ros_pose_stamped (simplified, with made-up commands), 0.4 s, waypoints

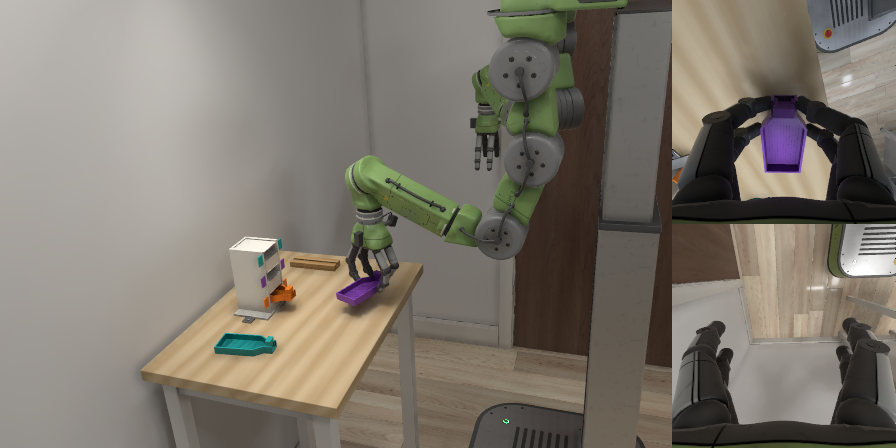R 271 -546 926, 0 0 -100, 0 100 0, 126, tips 18 -74 147, 18 74 147, -18 74 147, -18 -74 147. L 408 184 848, 0 0 -100, -93 38 0, 21, tips 19 18 144, 18 -18 144, -18 -32 146, -18 32 146. Camera -48 1380 1502, 38 -85 -37, -92 -38 -9
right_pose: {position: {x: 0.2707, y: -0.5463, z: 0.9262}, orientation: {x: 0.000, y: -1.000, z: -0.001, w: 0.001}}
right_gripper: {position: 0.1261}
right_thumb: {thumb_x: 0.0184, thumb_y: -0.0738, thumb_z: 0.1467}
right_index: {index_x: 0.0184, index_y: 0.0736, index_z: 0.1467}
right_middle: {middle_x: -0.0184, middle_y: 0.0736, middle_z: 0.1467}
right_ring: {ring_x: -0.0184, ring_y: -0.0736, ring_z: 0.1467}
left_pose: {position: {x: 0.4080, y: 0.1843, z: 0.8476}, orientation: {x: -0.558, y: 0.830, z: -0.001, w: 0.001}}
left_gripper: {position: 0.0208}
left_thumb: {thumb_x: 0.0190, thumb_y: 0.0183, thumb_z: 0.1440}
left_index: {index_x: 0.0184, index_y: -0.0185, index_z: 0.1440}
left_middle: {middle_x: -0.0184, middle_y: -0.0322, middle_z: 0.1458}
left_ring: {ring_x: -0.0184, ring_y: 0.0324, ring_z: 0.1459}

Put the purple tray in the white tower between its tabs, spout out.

right_pose: {position: {x: 0.2710, y: -0.5462, z: 0.9261}, orientation: {x: 0.000, y: -1.000, z: -0.001, w: 0.001}}
left_pose: {position: {x: 0.4470, y: 0.2350, z: 0.8831}, orientation: {x: -0.284, y: 0.959, z: -0.001, w: -0.001}}
left_gripper: {position: 0.0058}
left_thumb: {thumb_x: 0.0180, thumb_y: -0.0127, thumb_z: 0.1260}
left_index: {index_x: 0.0184, index_y: 0.0265, index_z: 0.1124}
left_middle: {middle_x: -0.0184, middle_y: 0.0257, middle_z: 0.1111}
left_ring: {ring_x: -0.0184, ring_y: -0.0256, ring_z: 0.1118}
